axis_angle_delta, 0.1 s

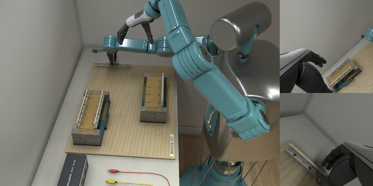R 643 -434 902, 0 0 -100, 1 -100 0, 26, tips 15 27 125, 21 67 125, 4 68 125. L 469 -62 1292, 0 0 -100, -100 0 0, 96, tips 15 12 123, 21 -106 124, 4 -106 125. Base. Camera 382 883 1909, 6 -73 -69, -100 -8 0

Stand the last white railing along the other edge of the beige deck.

right position: 0.0 0.0 -1.0; rotation: 0.11 -0.78 -0.62 0.1; gripper: 1.8; thumb: 0.0 0.3 0.0; index: 0.0 -0.5 0.0; middle: 0.0 -0.4 0.0
left position: 0.0 0.0 0.0
base: 0.0 0.0 0.0
